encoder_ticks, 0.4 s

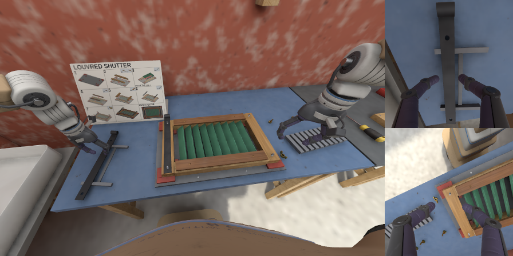R joints 143 55 -129 127 -78 25 89, 306 -363 186, 0 0 -100, 42 91 0, 54, tips 0 -36 146, 0 35 146. L joints 108 42 -125 94 -66 11 -138, 412 357 46, 0 0 -100, -14 -99 0, 38, tips 0 27 146, 0 -27 147. Torso joints 512. Base. Camera 98 -8 527, 64 -7 -76, -10 -99 0
3678,2675,578,3491,1157,2336,3066,54,0,-36,146,0,35,146,3278,2527,622,3116,1301,2172,478,38,0,27,146,0,-27,147,512,0,0,2048

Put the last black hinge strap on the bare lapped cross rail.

3677,2675,578,3490,1157,2335,3066,55,0,-36,146,0,35,146,3241,2536,616,3122,1330,2139,480,29,0,23,146,0,-22,147,512,0,0,2048
